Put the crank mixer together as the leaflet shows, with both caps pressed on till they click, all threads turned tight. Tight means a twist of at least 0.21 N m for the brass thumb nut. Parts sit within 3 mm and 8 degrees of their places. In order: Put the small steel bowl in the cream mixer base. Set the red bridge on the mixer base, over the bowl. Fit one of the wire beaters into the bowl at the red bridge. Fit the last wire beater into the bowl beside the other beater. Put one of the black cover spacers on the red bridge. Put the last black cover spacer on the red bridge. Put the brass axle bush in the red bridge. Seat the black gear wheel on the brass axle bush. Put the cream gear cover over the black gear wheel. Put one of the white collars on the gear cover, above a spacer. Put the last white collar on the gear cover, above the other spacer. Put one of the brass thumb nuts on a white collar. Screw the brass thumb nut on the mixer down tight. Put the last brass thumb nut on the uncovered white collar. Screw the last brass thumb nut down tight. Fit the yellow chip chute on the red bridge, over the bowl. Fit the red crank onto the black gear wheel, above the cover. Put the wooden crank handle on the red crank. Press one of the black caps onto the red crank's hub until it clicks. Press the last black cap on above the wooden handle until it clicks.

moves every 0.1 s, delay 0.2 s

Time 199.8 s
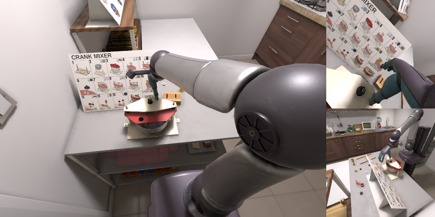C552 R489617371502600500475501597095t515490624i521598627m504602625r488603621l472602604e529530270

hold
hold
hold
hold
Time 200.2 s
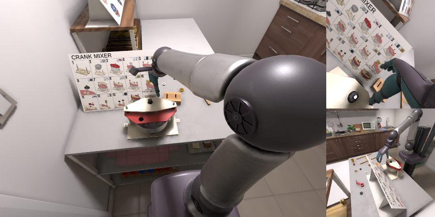C552 R490617375502600500472500596095t515491624i521598627m504602625r488603621l472602604e527531273

Ri499505499m500494500r500499500
Rt500499500i497506498m500472494r500481500l501492503
Rt500498500i495506498m501448473r501450485l504466505
Rt500497499i495504498m502451456r502442460l507441486
Rm502471461r502458447l506446458
Rm501491478r501485460l502471456
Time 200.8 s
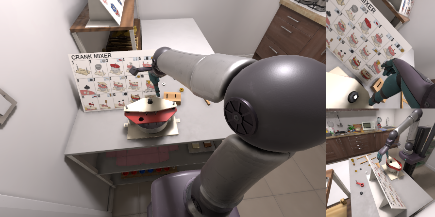C552 R490617375502600500472500596078t515490624i517605624m504561610r488568616l474581609e528531273

Rl501496469
Rm500499494r501500495l501502489
hold
Rl501500498
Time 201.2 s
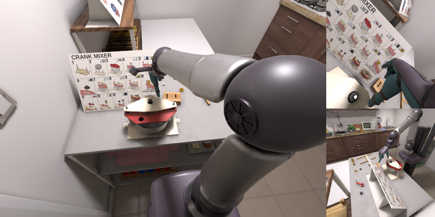C552 R490617375502600500472500596071t515487623i515603625m506544579r489540567l478539563e528531273

Rr500500499
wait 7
R508500501t500514502i500490501
R517502504500498501500t500517501i500488501
R529505508500496501500t500515499i500488500
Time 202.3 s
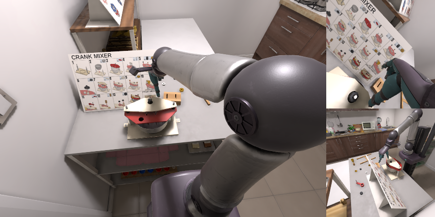C552 R490617375502600500472500596071t515488623i515603625m506543575r490540566l479539560e528531273

R538508513500495501500t500509493i500490491
R541513519501493500500t500510487i500489485
R540517526501493500500t501510484i501489483
R533522533500492500500t501511488i501491490
